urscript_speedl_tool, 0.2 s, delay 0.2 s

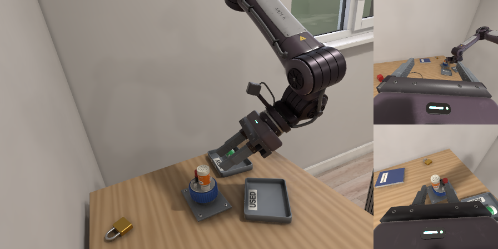R 41 307 461, -84 55 -2, -3 0 100, 46. L 537 45 170, -98 7 20, 19 -8 98, 110. Camera 437, -6 42 91, 99 15 0

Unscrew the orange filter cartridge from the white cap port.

speedl(in_tool([0.000, -0.001, 0.108, 0.00, 0.00, 0.00]), a=5) # right
rq_move(149) # right
speedl(in_tool([0.001, 0.002, 0.003, 0.00, 0.00, 0.00]), a=5) # left
rq_move(0) # left
